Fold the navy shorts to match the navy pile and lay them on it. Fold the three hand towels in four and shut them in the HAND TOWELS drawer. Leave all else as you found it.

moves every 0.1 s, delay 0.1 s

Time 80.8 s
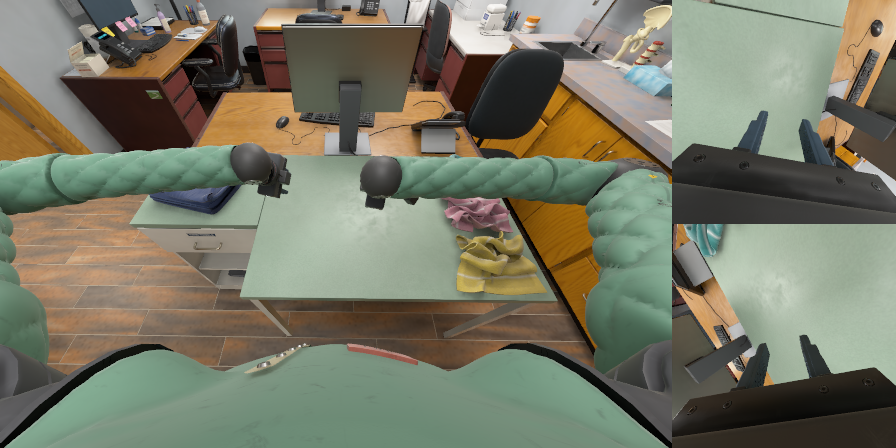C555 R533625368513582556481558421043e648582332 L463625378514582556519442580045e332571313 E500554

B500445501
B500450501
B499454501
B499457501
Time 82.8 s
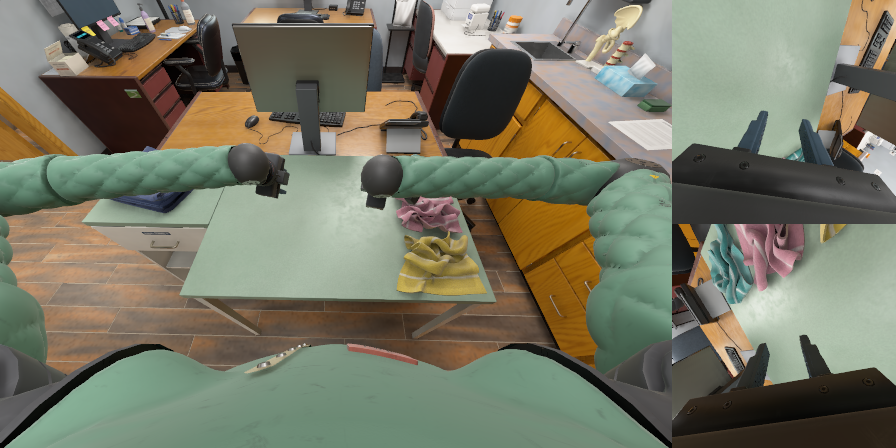C555 R534625368513583554481556419043e651582331 L460625378513581557518442579045e334571312 E500554

R517500493493498501500 L459498494505497499500
R520500493492498502500 L451499494505497499500
R522500492491498502500 L449500494505497500500
R523501491490498502500 L447500494505496500500e475487449
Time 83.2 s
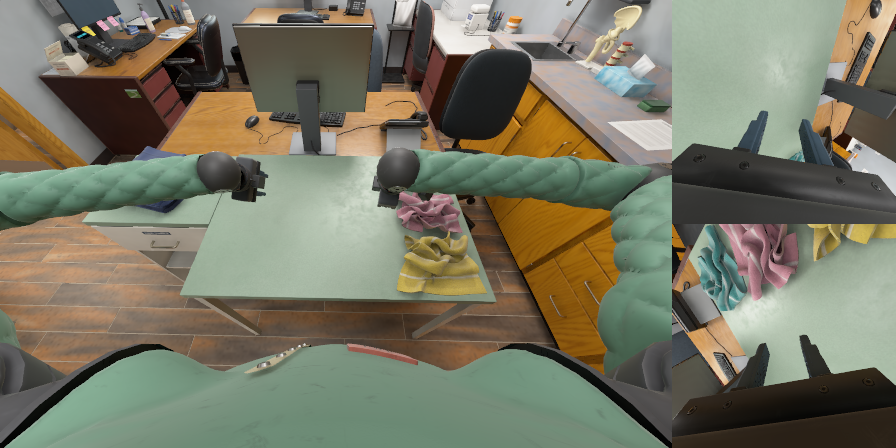C555 R541626366509588546482547414043e659580325 L443625376512577562515437576045e323568295 E500554

R522501491490498501500 L450501493505496499500e478485450
R522501491491498501500 L451501493506497499500
R523501490491498502500 L451501492506497500500
R523502489490498502500 L450501492505496500500
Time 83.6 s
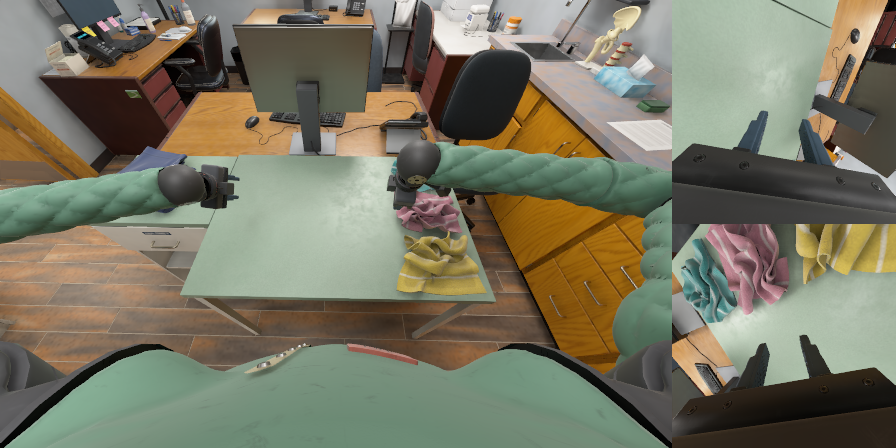C555 R550627363507594534484534407043e668576316 L421626374510572569511431571045e313562272 E500554

R523501489490498502500 L451501492505496500500
R522501489491498502500 L453502492506497500500
R523501488491498502500 L453503491506497499500
R523501487490498501500 L454503490506496499500
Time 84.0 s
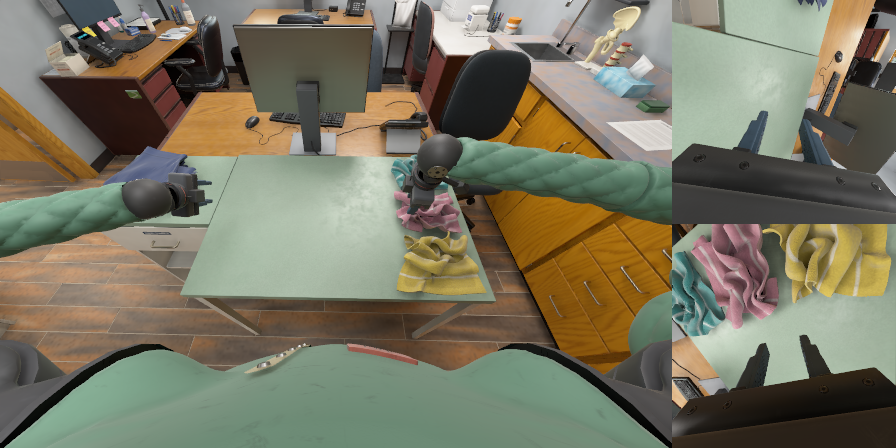C555 R559628359503598521486521403043e676573307 L401628371506566575507425566045e308556251 E500554

R524501487490498501500 L454503490505496499500
R523501487491498501500 L456503491505497500500
R523501487491498502500 L455504491505497500500
R523501487492498502500e511491481 L457504490506497500500e500491472
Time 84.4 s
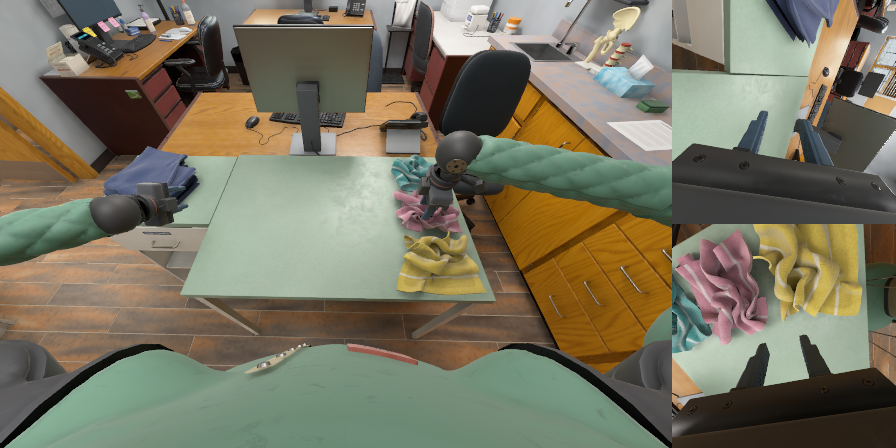C554 R569629354501600507489507401043e682570298 L381629367503560580503420560045e307548234 E500554

R524501487494498501500e511490480 L456506489506498500500e502493472
R524501486497498500500 L456509487506499500500
R525501485499498500500 L455513485506499500500
R527503484500498500500 L454518484506500500500
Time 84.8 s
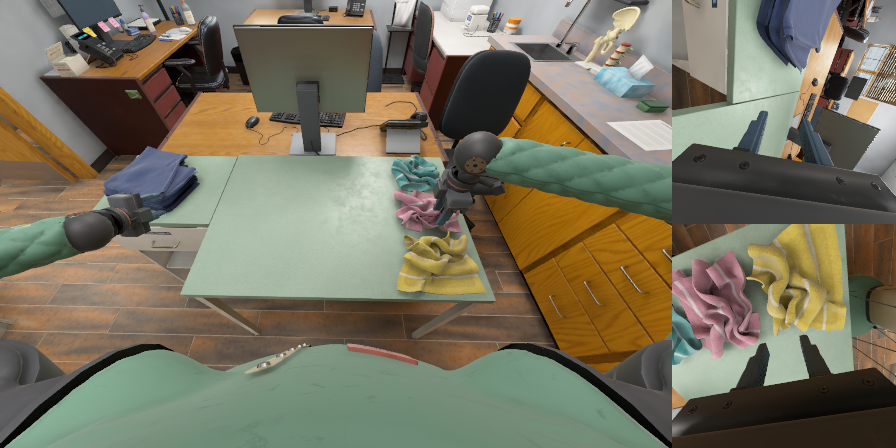C554 R578629349500600500491500400043e687566288 L363633363501554584501416554045e308544221 E500554

R526503483500498500500 L455521484506500500500
R525503483500498500500 L457524484505500500500e502513480
R524503483 L460525485505500500500e502517484
R523503483500498500500 L462527486505500500500
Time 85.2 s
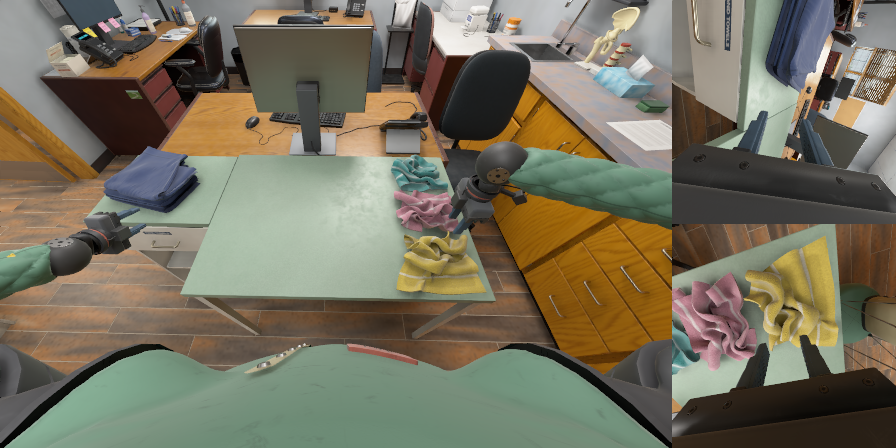C554 R588630342499600500494500400043e692562274 L344643357502547588501412547045e309545211 E500554

R522503483 L465529486505500500500e501508501
R521504484500498500500 L468530489506500500500
R521505484 L471533490506500500500e495501525
R519504484500498500500 L476532494506500500500e494498536
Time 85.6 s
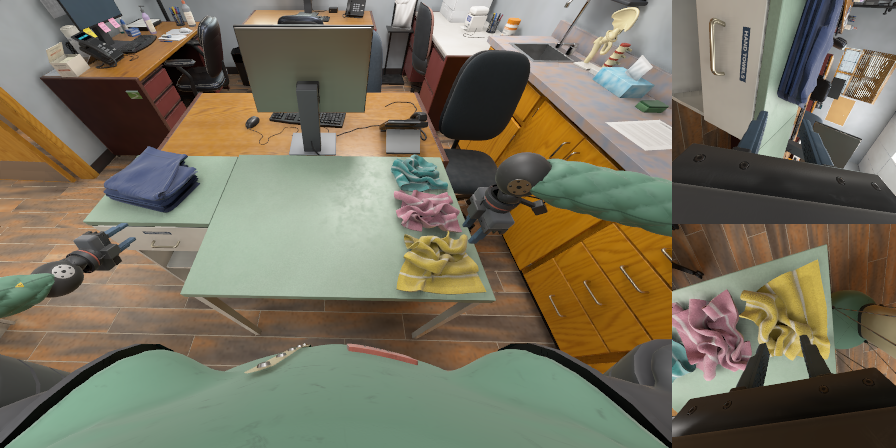C554 R597632336499600500497500400043e696558262 L329656352502539592500408539045e309550209 E500554

R518503485 L482535495505500500500e493499545
R516504486 L485536499505500500500e495507547
R515505486 L487537502505500500500e496513548
R514504487 L489538505504499500500
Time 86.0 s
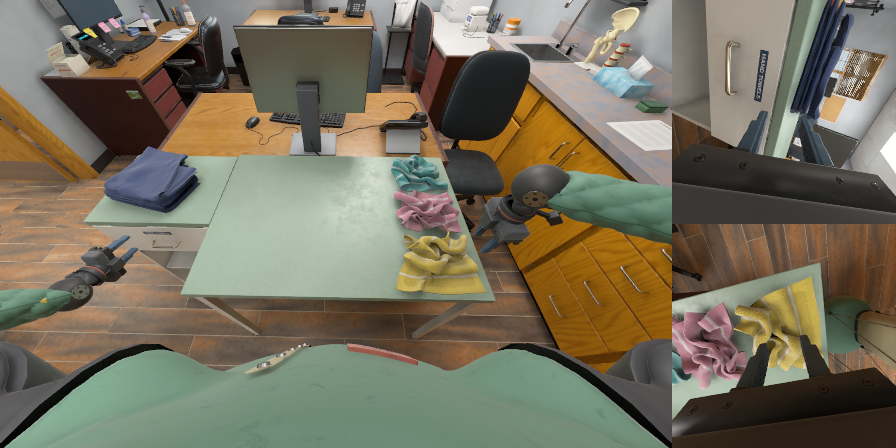C554 R604635330499600500498500400043e698554251 L321672351502532595500405532045e307550225 E500554

R513504487 L491542506504499500500
R512504488 L492545508504499501500
R511505488 L493547510504500501500
R510505489 L495545512504500500500
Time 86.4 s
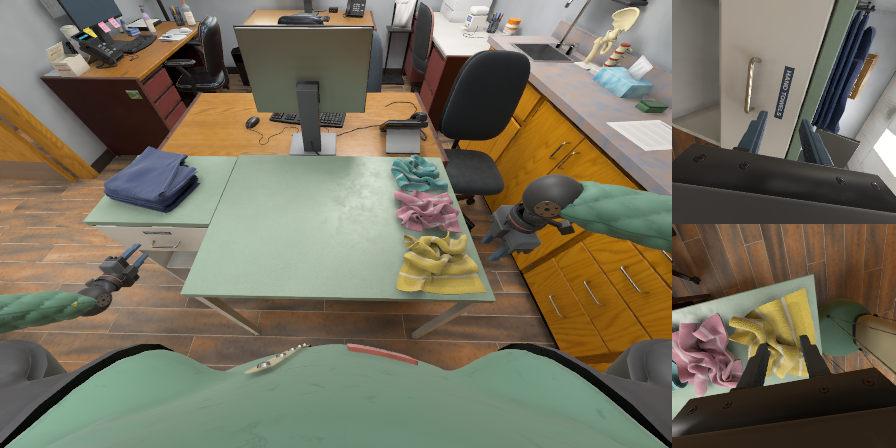C554 R609637325499600500498500400043e699550243 L317690354502526596501404526045e308560245 E500554

R508504491 L497541512504499500500e512539538
R506503492 L499533510503499500500e512535530
R504502494 L500525506
R503501496 L500512504501499500500
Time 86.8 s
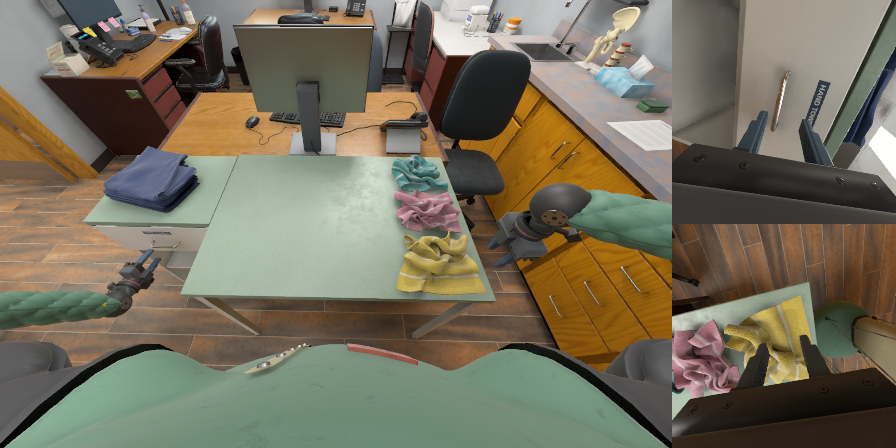C554 R612639321499600500498500400043e699548237 L315707358502521598500402521045e312576261 E500554

hold
L500499500
hold
hold
hold
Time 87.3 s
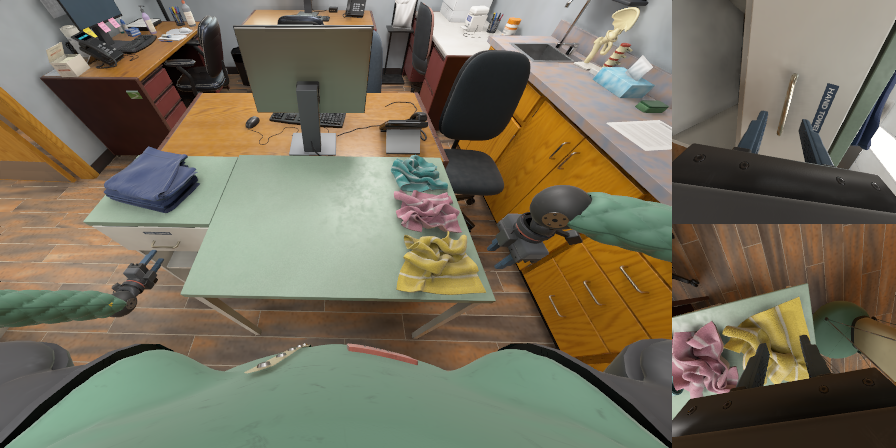C554 R612639321499600500498500400043e699548237 L315710359501521598500402521045e314579264 E500554

hold
hold
R501500499
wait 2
L501498501500500501497
L500499505
L500499511
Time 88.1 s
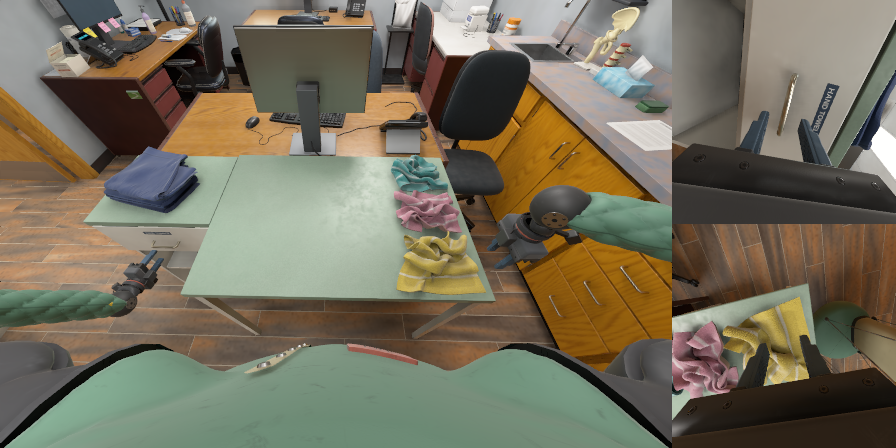C554 R612639321499600500498500400043e699548237 L315710360501521598501402521042e314579264 E500554

L500501517
L500502522500500500496
L500502523
L500500521
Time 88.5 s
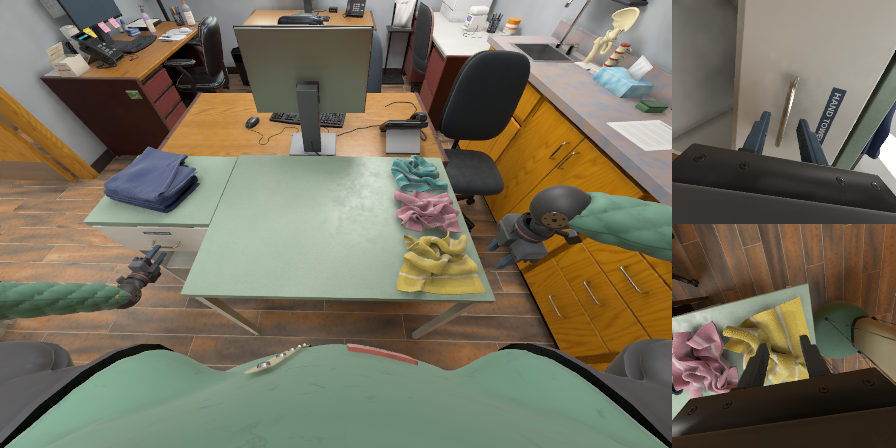C554 R612639321500600500498500400043e699548237 L315711367501521598501402521038e315582268 E500554

L500500517
R501499499 L500500512
L500499505
L500498501
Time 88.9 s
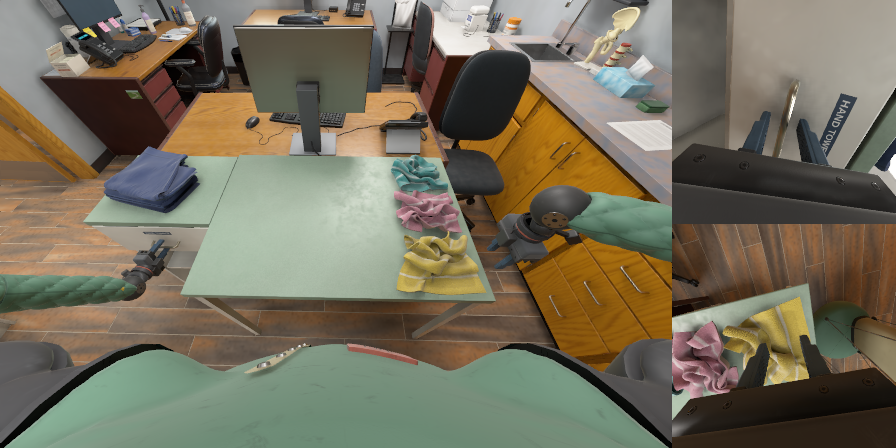C554 R612639321499600500498500400043e699548236 L314712374501521598501402521038e317584271 E500554

hold
hold
L501498499500500500462
hold
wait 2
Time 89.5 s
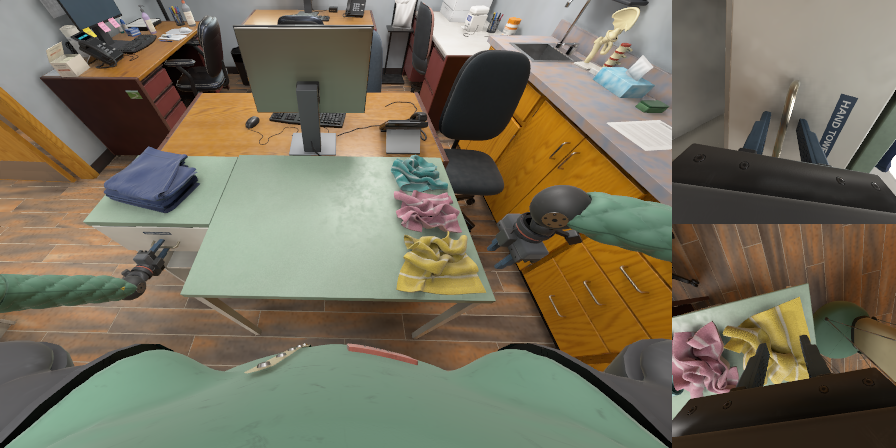C554 R612639321499600500498500400043e699548237 L315712374501521598501402521027e317584272 E500554

hold
L500496500
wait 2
L500496498
L500496494
L500496487
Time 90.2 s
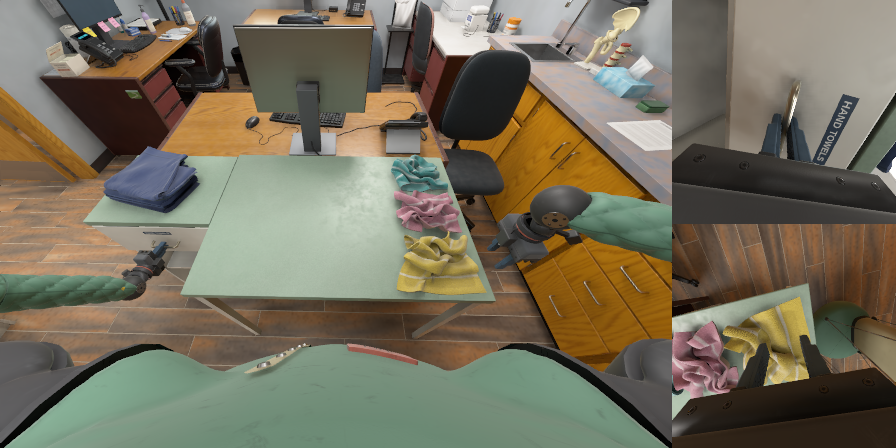C554 R612639321500600500498500400043e699548236 L315712374501521598500402521010e317584271 E500554

L500496479
L500496473
L500496470
L500497470
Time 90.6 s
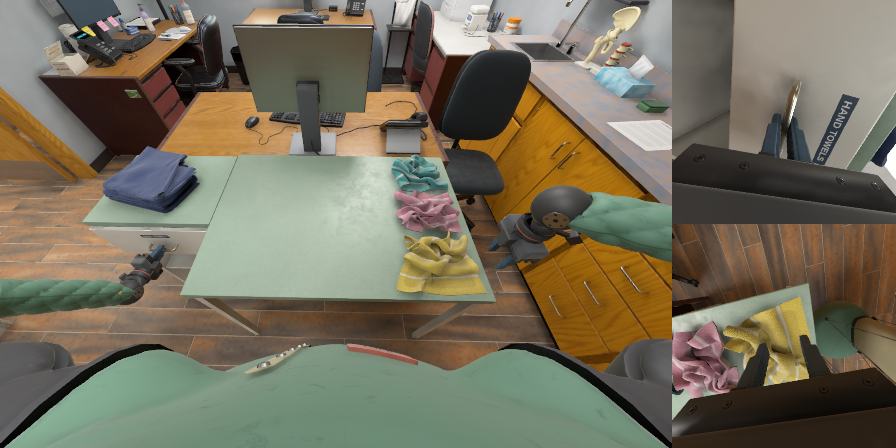C555 R613639321500600500498500400043e699547235 L315712368501521598500402521010e316583268 E500554

L500497470
L500497470
L500497470
L499497471
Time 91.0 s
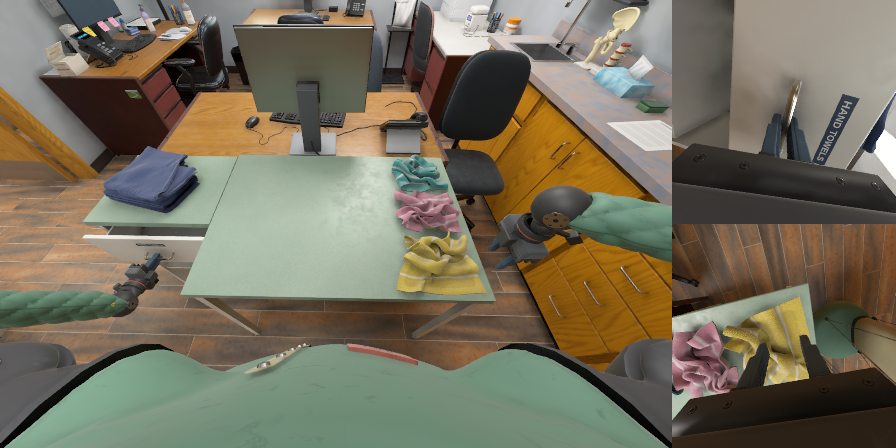C554 R613639321500600500498500400043e699547236 L315712358501521598500402521010e314581263 E500554

L499497470
L499497469
L500497469
L499497469
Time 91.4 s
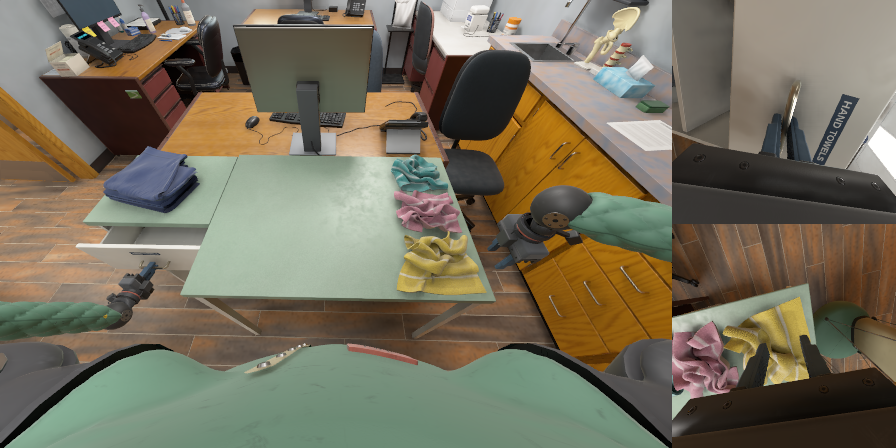C554 R613639321500600500498500400043e699547236 L314712348501521598500402521010e313580259 E500554

L499497469
L499497470
L499497470
L499498470
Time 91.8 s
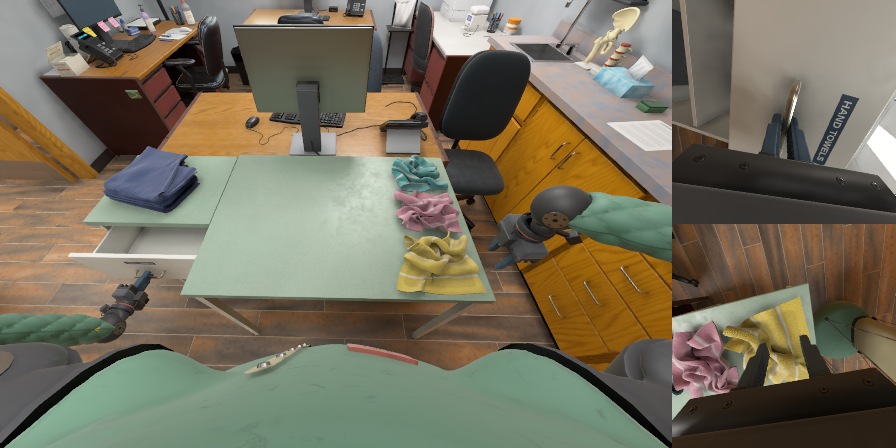C554 R613639321500600500498500400043e699547236 L314712338501521598500402521010e312578255 E500554

L499498469
L499498470
L499498472
L499498477
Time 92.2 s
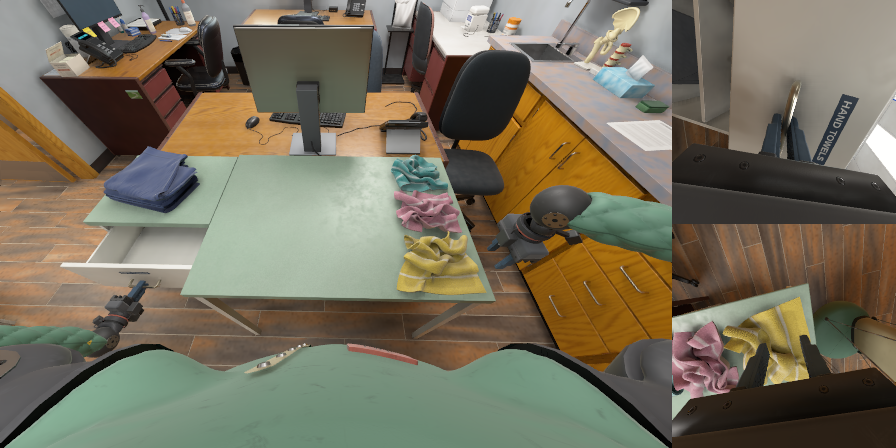C554 R613639321499600500498500400043e699548236 L314712329501521598500402521010e311577252 E500554

L500498481
L500498487
L500498491
hold
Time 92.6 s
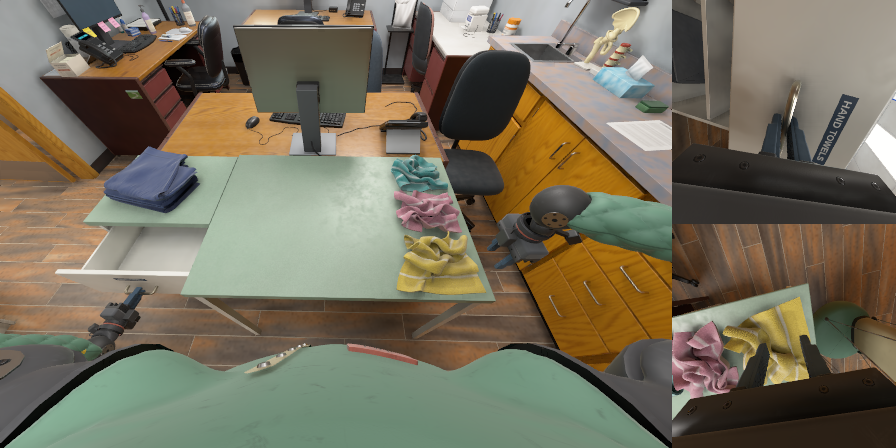C554 R612639321500600500498500400043e699548237 L314712323501521598500402521010e311577251 E500554

hold
L500498493
L500498491
L500498489
L500498488
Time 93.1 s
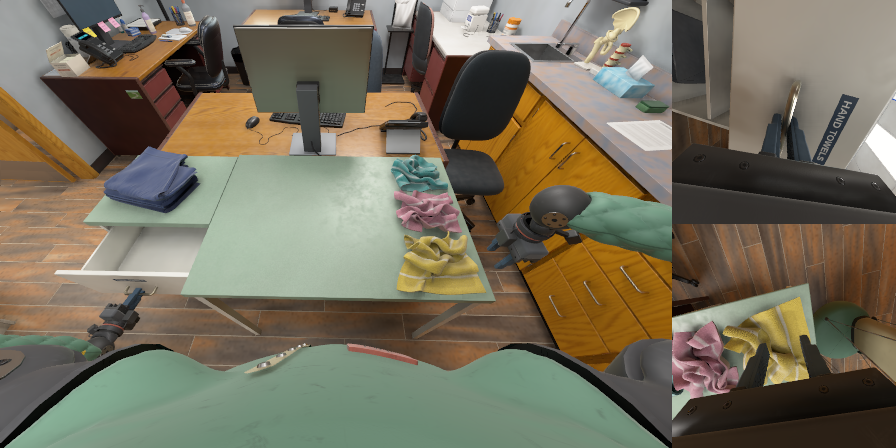C554 R612639321500600500498500400043e699548237 L314712322501521598500402521010e311576251 E500554

L500498488
L500498488
L500498487
L500498487
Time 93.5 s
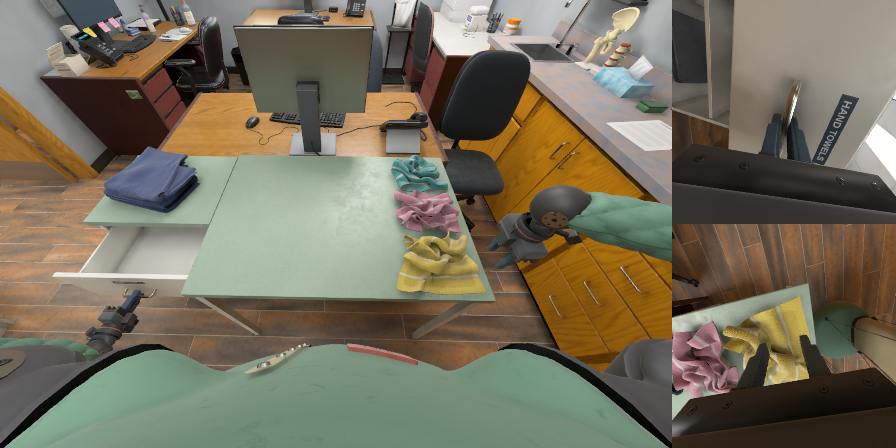C554 R612639321500600500498500400043e699548237 L314712320501521598500402521010e311576250 E500554

L500498488
L500498488
L500498488
L500498487
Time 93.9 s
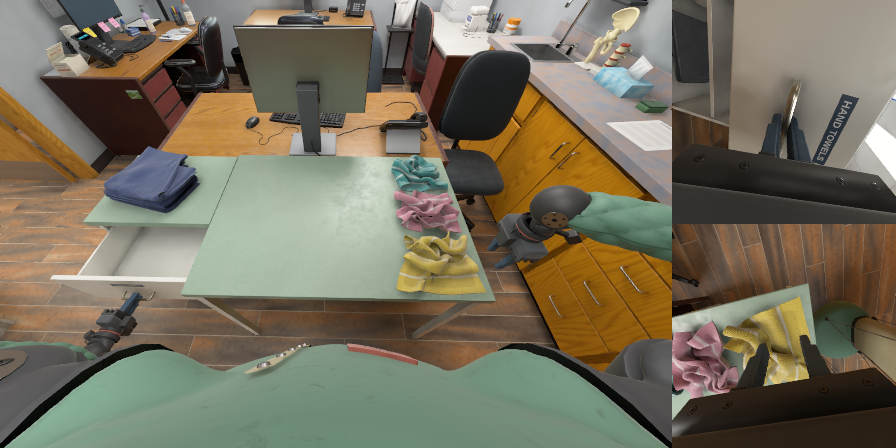C554 R612639321500600500498500400043e699548237 L314712318501521598500402521010e311576249 E500554

L500498488
L500498488
L500498488
L500498487
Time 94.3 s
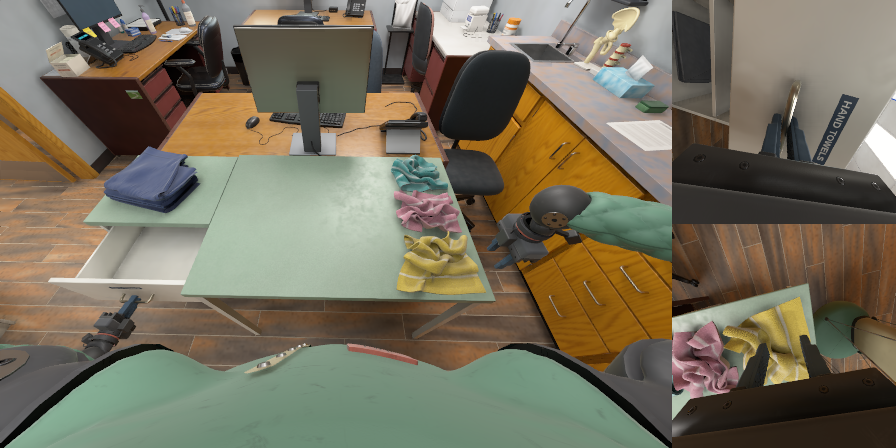C554 R612639321500600500498500400043e699548237 L314712315501521598500402521010e310576249 E500554

L500498487
L500498488
L500498488
L500498488
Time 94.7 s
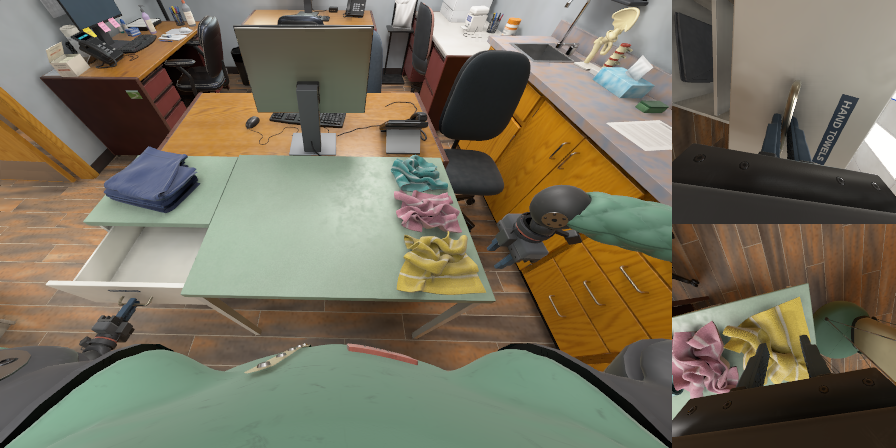C554 R612639321500600500498500400043e699548237 L314712313501521598500402521010e310576248 E500554

L500498487
L500498488
L500498488
L500498488
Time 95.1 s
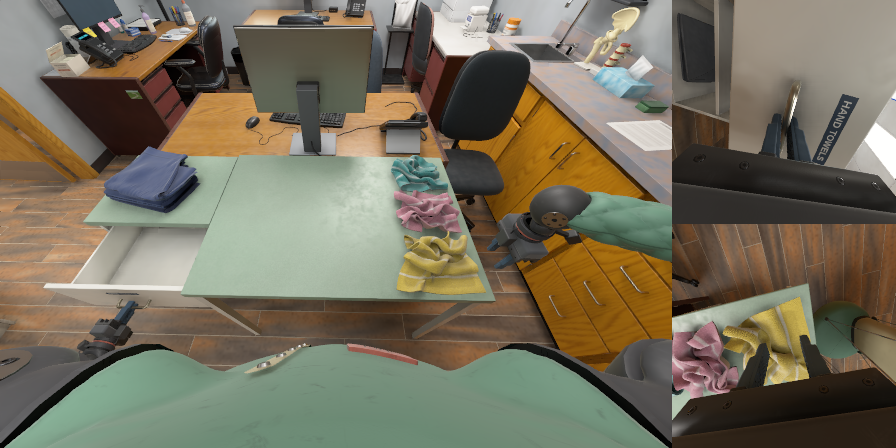C554 R612639321500600500498500400043e699548237 L314712310501521598500402521010e310576248 E500554

L500498488
L500498488
L500498488
L500498487
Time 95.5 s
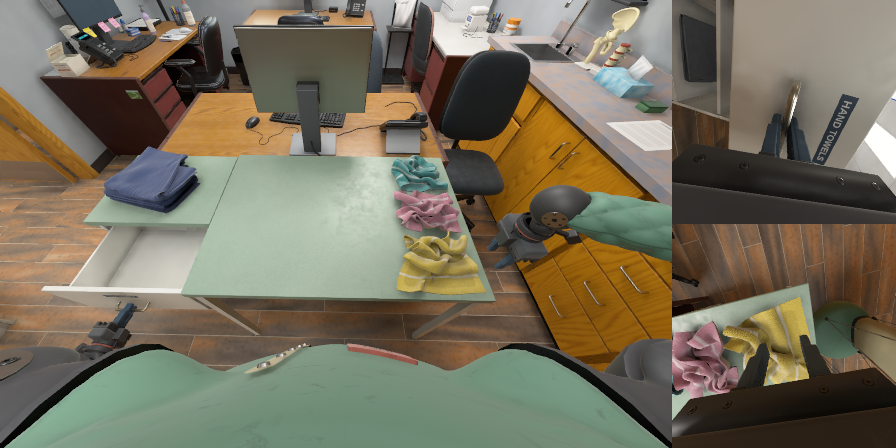C554 R612639321500600500498500400043e699548237 L314712308501521598500402521010e310575247 E500554

L500498487
L500498487
L500498488
L500498488
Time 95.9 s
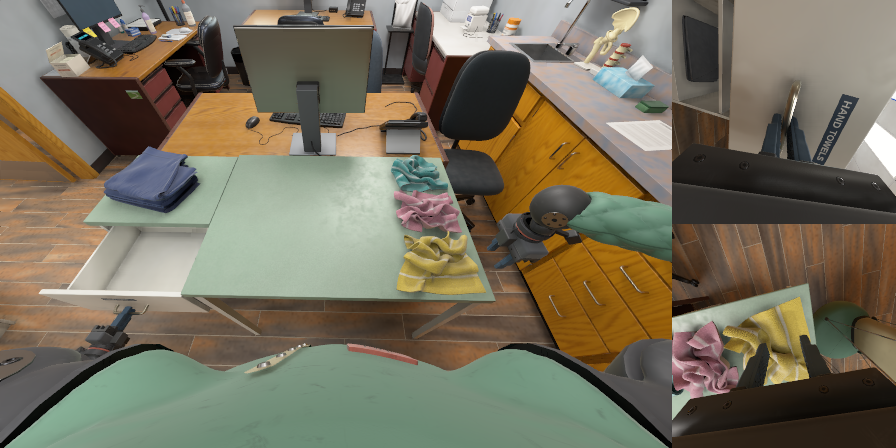C554 R612639321500600500498500400043e699548237 L314712305501521598500402521010e310575246 E500554

L500498488
L500498488
L500498488
L500498488
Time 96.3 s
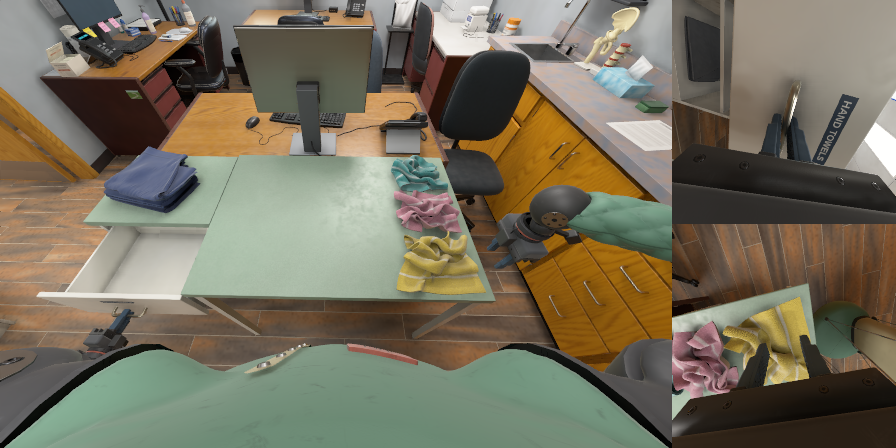C554 R612639321500600500498500400043e699548237 L314712303501521598500402521010e310575246 E500554

L500498487
L500498487
L501498499500500500500
hold
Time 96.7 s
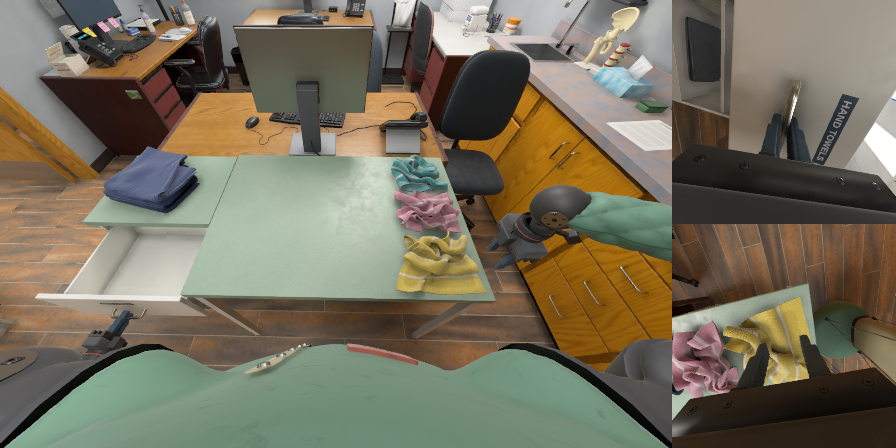C554 R612639321500600500498500400043e699548236 L313712302501521598500402521010e310575245 E500554

hold
L500498498
hold
hold
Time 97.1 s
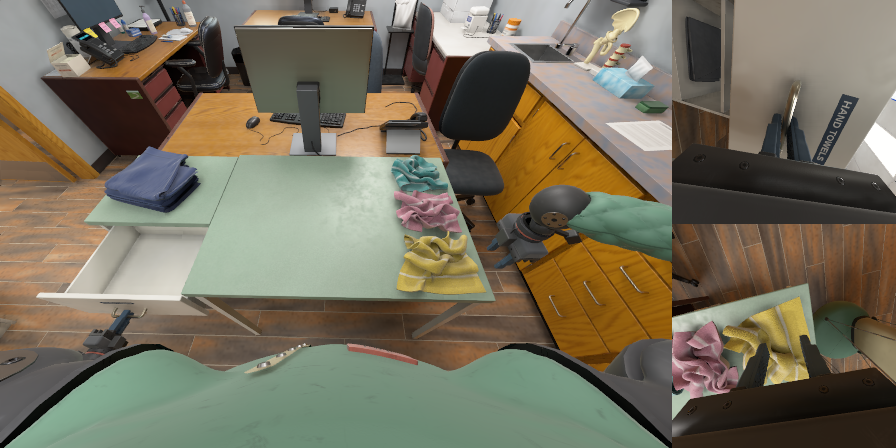C554 R612639322500600500498500400043e699548237 L314712303501521598500402521010e310575246 E500554

L500498498500500500527
hold
hold
hold
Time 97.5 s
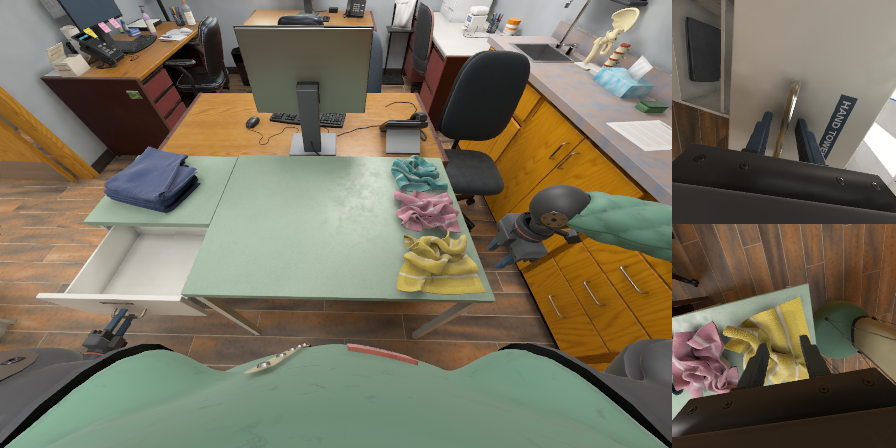C554 R612639322500600500498500400043e699548237 L313712302501521598500402521037e310575246 E500554

hold
L501499500500500501500
hold
hold
hold
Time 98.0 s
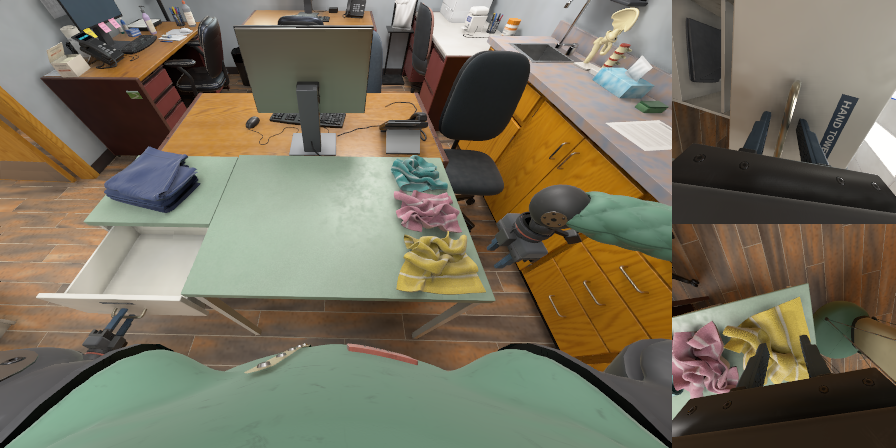C554 R612639322500600500498500400043e699548237 L313712302501521598501402521037e310575246 E500554

hold
hold
L500497500
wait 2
L501499497
R501500499 L501498487
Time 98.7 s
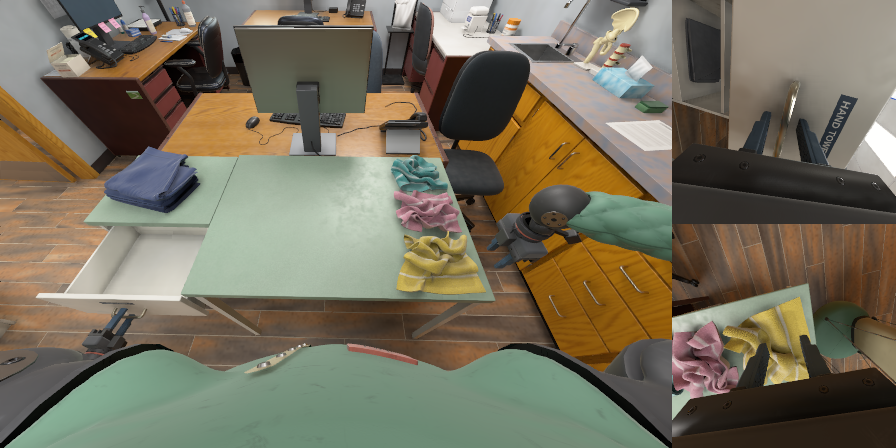C554 R612639322500600500498500400043e699548237 L313712303501521598501402521037e310575246 E500554

L501496476500501500503
R501501498 L501493468500501499500
R501502498 L501489467
R502503499 L501479478
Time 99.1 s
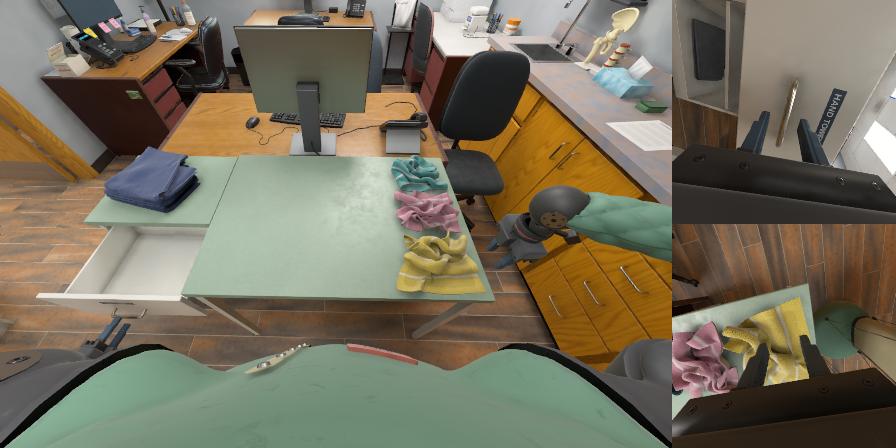C554 R612640322500600500498500400043e699548237 L313711293502521598500402521040e310574244 E500554

R502502499 L501469493
R502502498 L502457503
R501503498 L502447505
R502503498500499500500 L502443507
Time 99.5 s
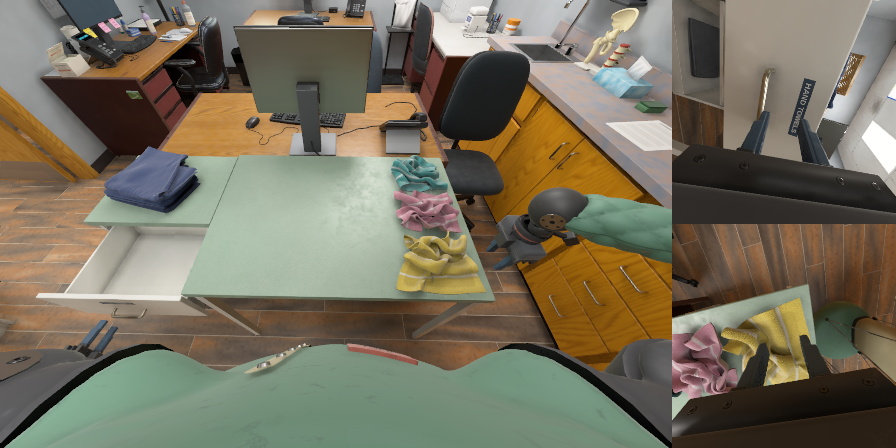C554 R613641321500600500498500400043e699548237 L314697290502521598500402521040e308563237 E500554

R502502498 L502445509
R501502499 L504451512500500500500e502456471
R501502499 L505458517499500500500e504464472
R501502499 L507462524
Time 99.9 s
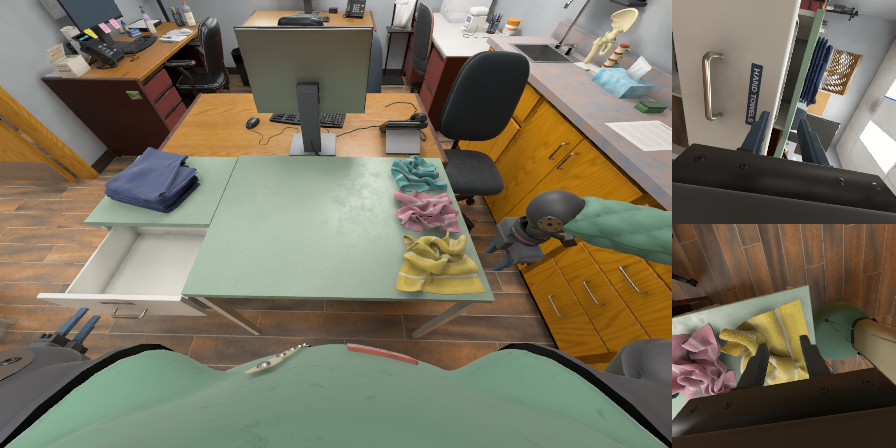C554 R613643321500600500499500400043e699549238 L315676295501522598500402522040e307543225 E500554

R501503498 L510465530499501500500
R501501499 L513465536498501500500
R502503499 L515467541498500500500
R502503499 L517470543499500500500
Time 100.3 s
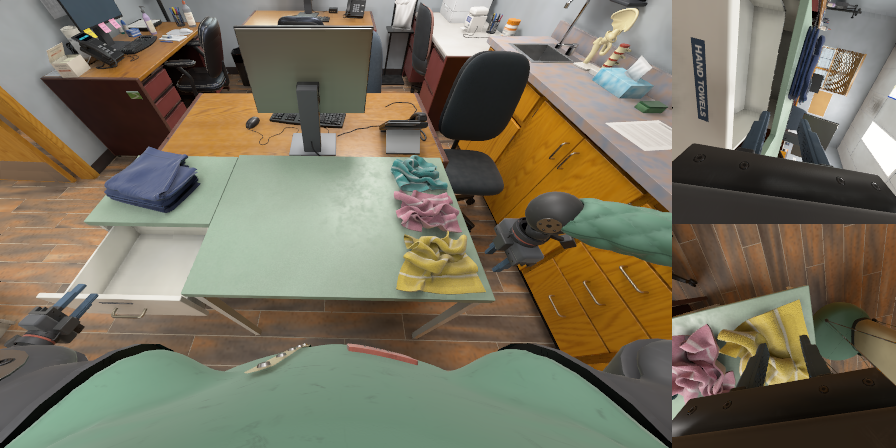C554 R613644321500600500499500400043e699548238 L319662309502524597500403524040e309530217 E500554

R501502498 L518472543499500500500
R501502498 L520476541498500500500
R501502498500499500500 L521478540498500500500e500503497
R501502498 L522482536497500500500
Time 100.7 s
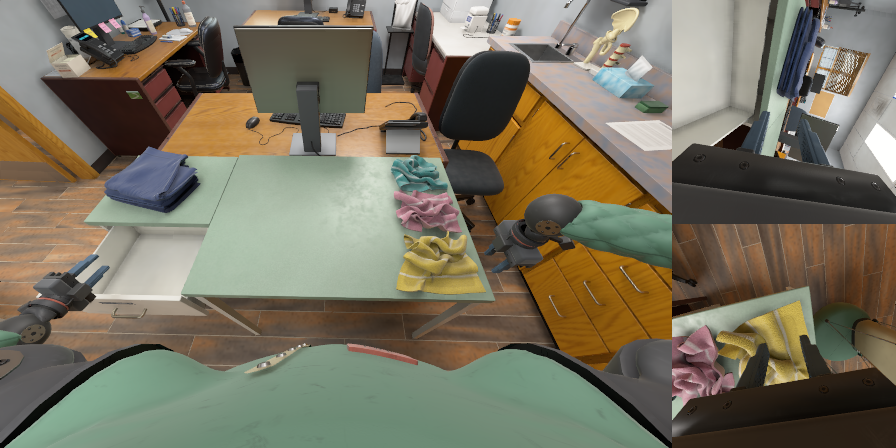C554 R613645321500600500499500400043e699548238 L326651327502527596500404527040e310527214 E500554

R501502498 L523486531496500500500
R502503498 L528488530495500500500
R502503499 L532489530495501500500
R501502499 L536489530495501500500
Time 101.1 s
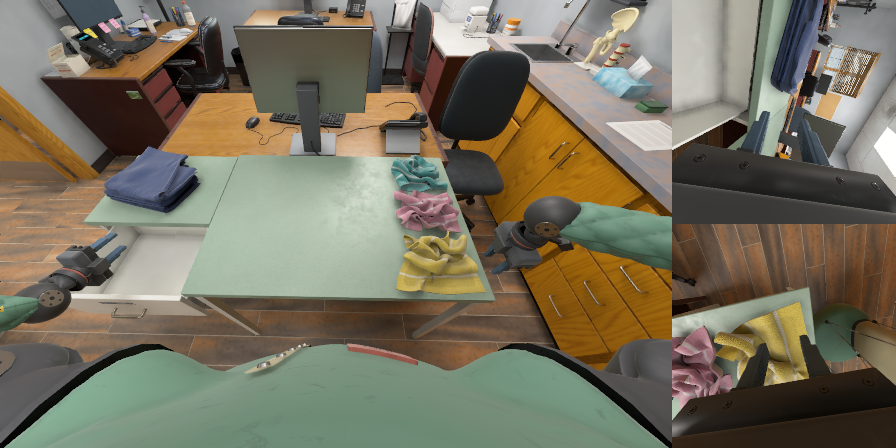C554 R614646320500600500500500400043e699549238 L337646341502533594500406533040e310529215 E500554

R501502498 L539490530495500501500
R501502498 L542491528495500501500
R502502498 L545491527494500500500
R501502499 L547492525494500500500
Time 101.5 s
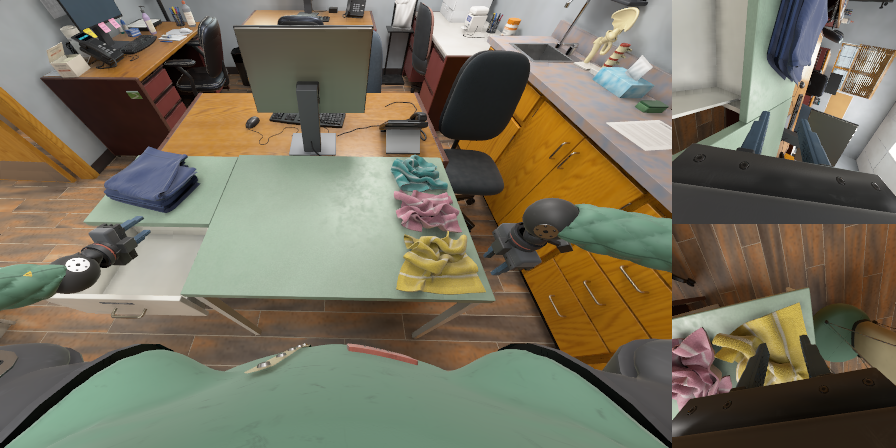C554 R614647320500600500500500400043e699549238 L353643353502540592501408540040e308534221 E500554

R501503499 L547493522494500500500
R501502499 L547494519495500500500
R501502498 L548496516495500500500
R501502498501499500500 L548497512494500500500
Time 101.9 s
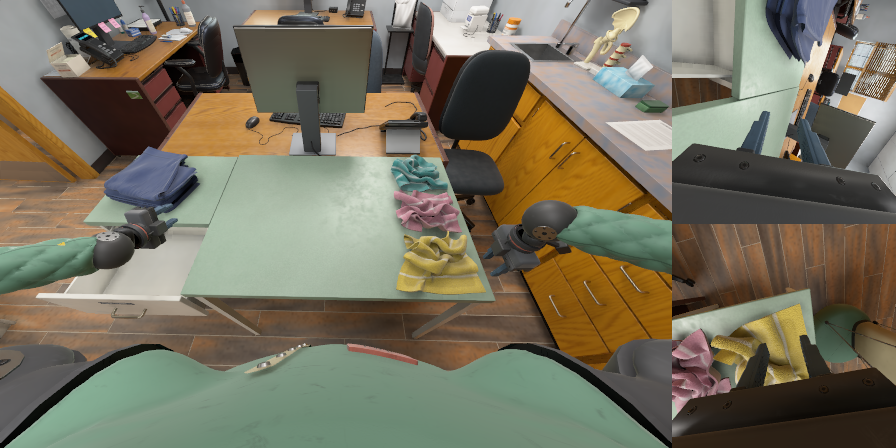C554 R614649320500600500500500400043e699549238 L373640363502547588501412547040e307542231 E500554

R501502498 L547498507494500500500
R501501498 L545499503493500500500
R501502498 L543500500492500500500
R500501499 L527500499494500500500
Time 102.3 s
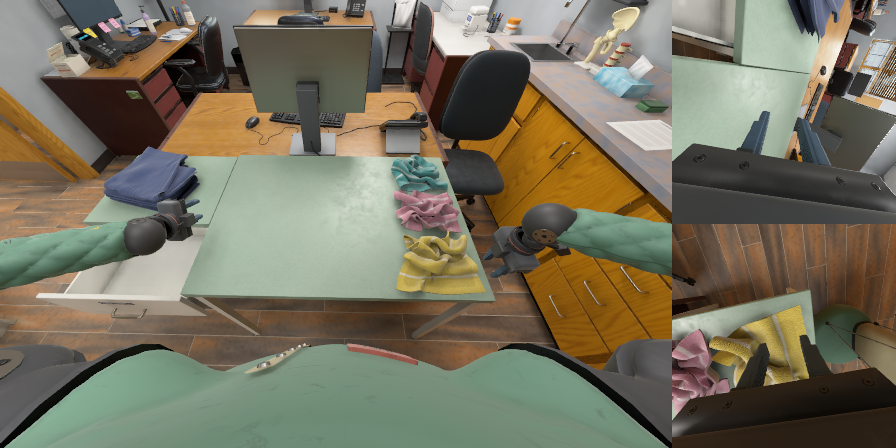C554 R614650319500600500501500400043e699549237 L392640366502556583501417556040e307554242 E500554

L511500499
hold
hold
hold
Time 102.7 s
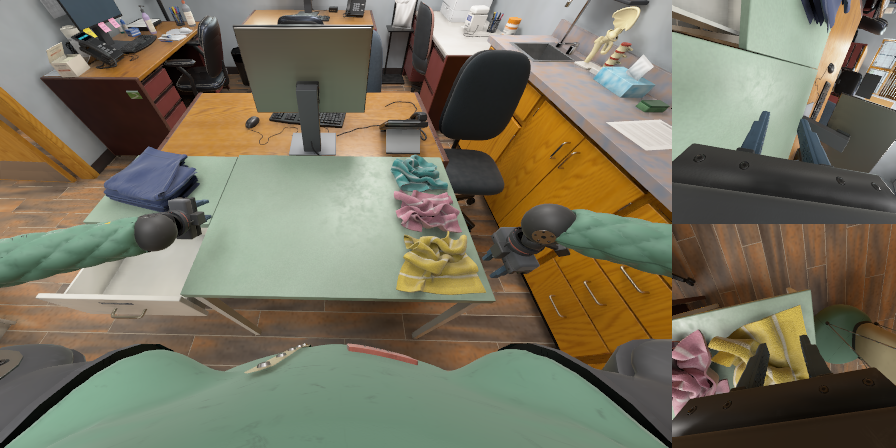C554 R614650319500600500501500400043e699549237 L397641366502559581501419559040e307559246 E500554

hold
L499499500
L499500500
hold
L499499498
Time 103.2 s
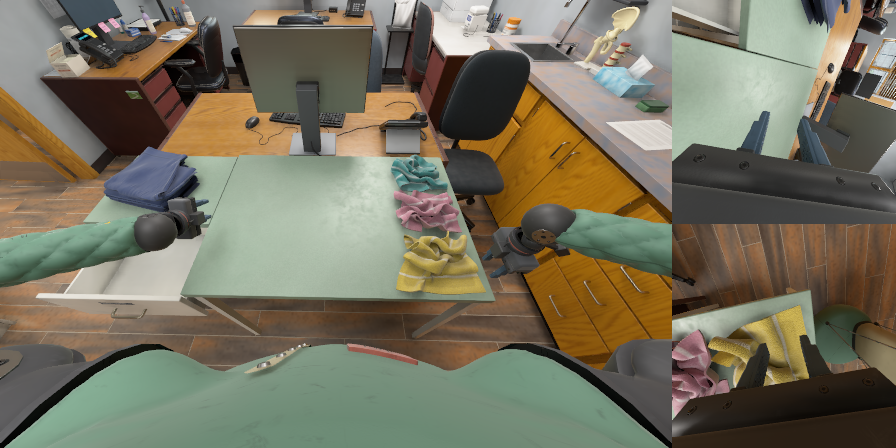C554 R614650319500600500501500400043e699549238 L397641366502559581501419559040e307559247 E500554

hold
hold
R501500499 L519500499496500500500
R501501499 L539501499492500500500e507527533
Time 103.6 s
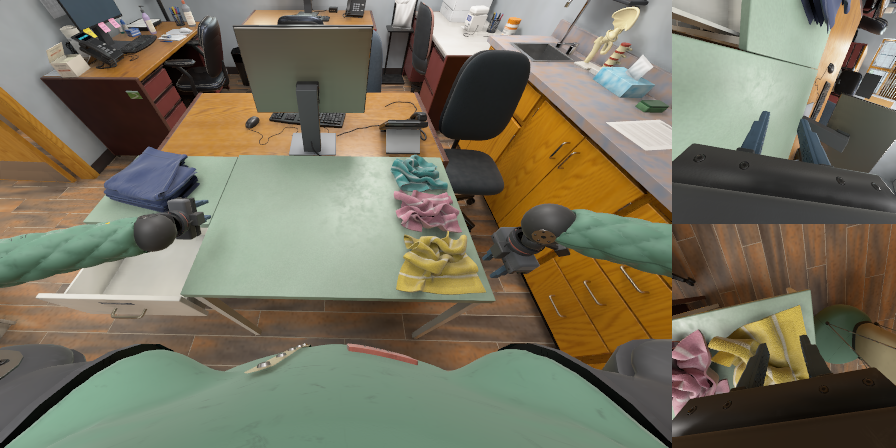C554 R614650319500600500501500400043e699549238 L397641366502559581501419559040e307559246 E500554

R501503499 L551502500490500500500e511536544
R500503499 L549501500490500501500
R500502498 L549503498490500501500
R500501497500499500500 L550502497490500500500
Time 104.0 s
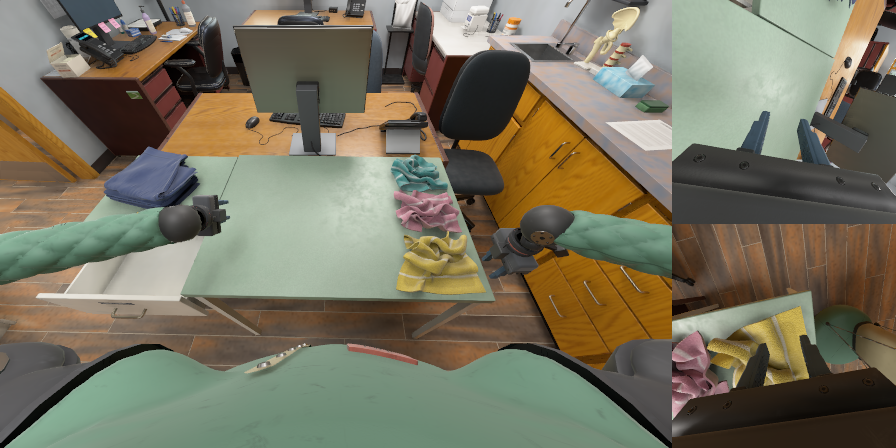C554 R615652319500600500501500400043e699549238 L414642366501569572501428569040e311571261 E500554

R500501497 L550502496490500500500
R500502498 L549501497490500500500
R500502498 L550502497490500500500e531532553
R500502499500500500497 L549502497490500500500e533528552
